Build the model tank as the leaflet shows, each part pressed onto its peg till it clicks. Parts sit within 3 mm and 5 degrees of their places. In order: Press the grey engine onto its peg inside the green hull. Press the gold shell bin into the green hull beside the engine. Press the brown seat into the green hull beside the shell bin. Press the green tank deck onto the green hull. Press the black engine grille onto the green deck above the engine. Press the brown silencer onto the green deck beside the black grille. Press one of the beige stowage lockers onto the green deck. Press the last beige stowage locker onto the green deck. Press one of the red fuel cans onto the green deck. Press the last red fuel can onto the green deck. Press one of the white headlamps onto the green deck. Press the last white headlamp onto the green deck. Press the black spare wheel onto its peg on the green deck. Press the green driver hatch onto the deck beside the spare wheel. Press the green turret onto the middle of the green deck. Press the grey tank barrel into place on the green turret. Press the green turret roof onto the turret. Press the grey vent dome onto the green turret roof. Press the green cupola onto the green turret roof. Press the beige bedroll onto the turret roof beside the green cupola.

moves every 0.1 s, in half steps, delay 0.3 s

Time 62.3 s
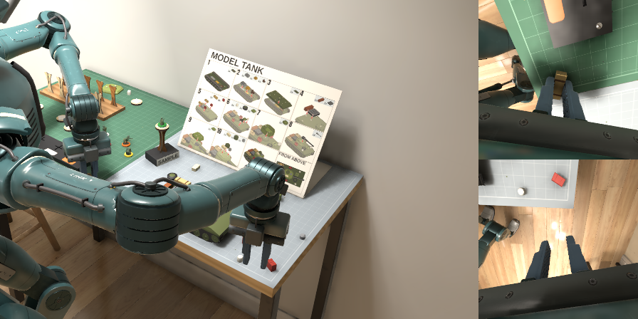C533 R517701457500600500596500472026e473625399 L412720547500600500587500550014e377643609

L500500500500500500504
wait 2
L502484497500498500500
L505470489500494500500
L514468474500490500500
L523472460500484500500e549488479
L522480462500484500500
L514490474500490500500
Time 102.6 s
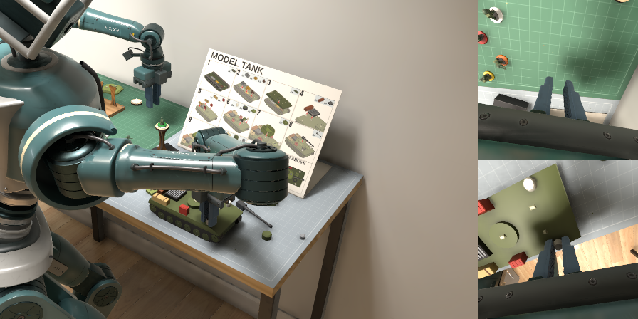C533 R491709497499600501576501435013e513625430 L444700621500600500562500579018e370632620

R502504501497436498500
R502504501498452499500
R502504501500482500500
hold
hold
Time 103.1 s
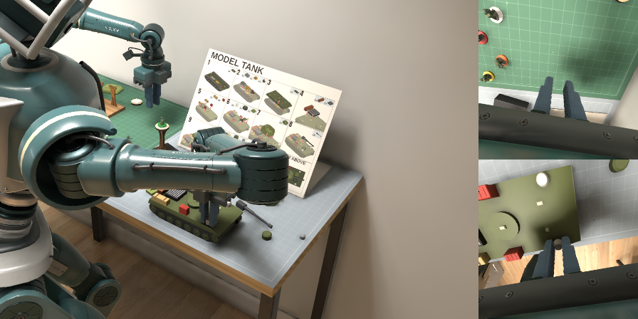C533 R491709497500600500591500459013e513625431 L444700621500600500562500579018e370632620

R504508500
R504510500
R506514501
R506516501
hold
hold
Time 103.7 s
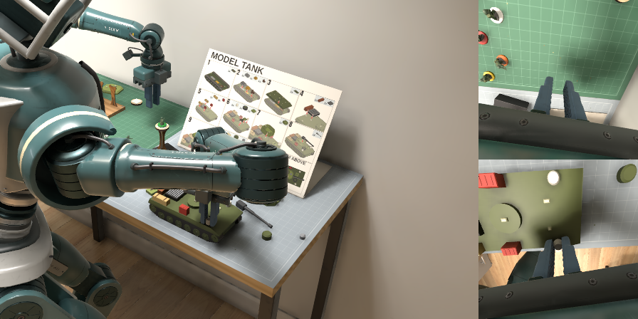C533 R491709497500600500593500463013e513625431 L443700620500600500562500579018e370632620

R504510500
R504502500
R504500500
hold
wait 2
R502500501502500501500
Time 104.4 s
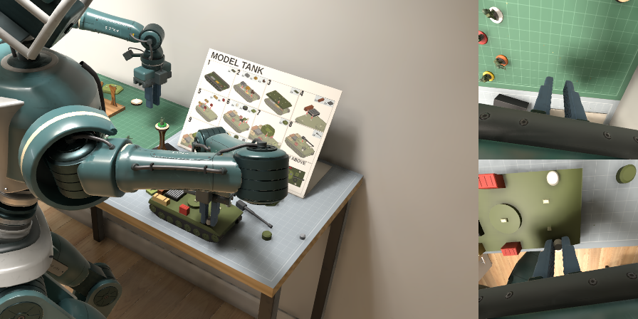C533 R491709497500600500593500462013e513625430 L444700621500600500562500579018e370632620

R500498500503500499500
R498494499503500499500
R498492499
hold
hold
hold
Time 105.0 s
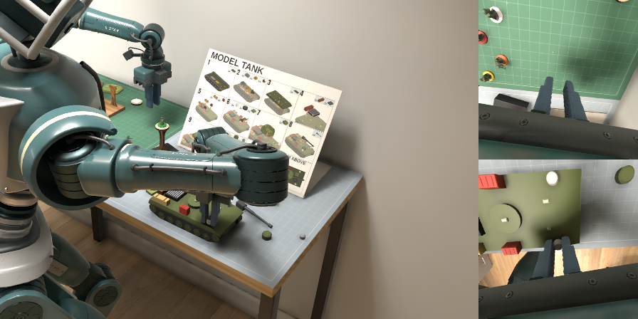C533 R491708497500600502593501462013e513625429 L444700621500600500562500579018e370632620

hold
R500502500
R502506501
R500508500
R500508500
R500506500
R500504500
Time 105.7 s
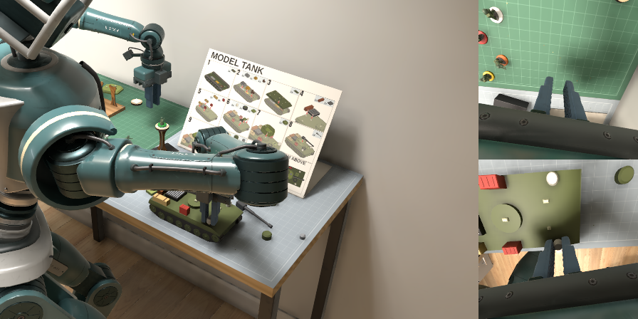C533 R491709497500600502593501462013e513626429 L444700621500600500562500579018e370632620

hold
hold
R500504500500464500500
R502504501501436498500
R502504501501454498500e500494500
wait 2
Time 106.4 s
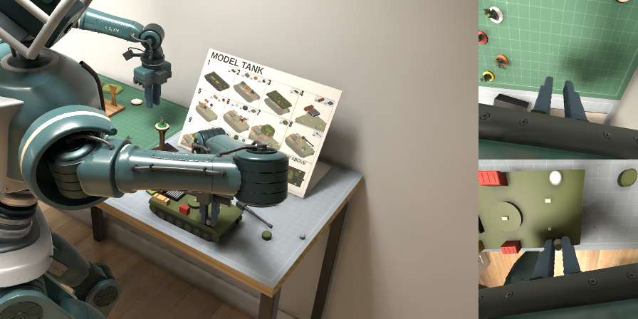C533 R491709497500600502598501480013e513626429 L444700621500600500562500579018e370632620

hold
R500508500498498499500
R500514500
R500516500
R500520500
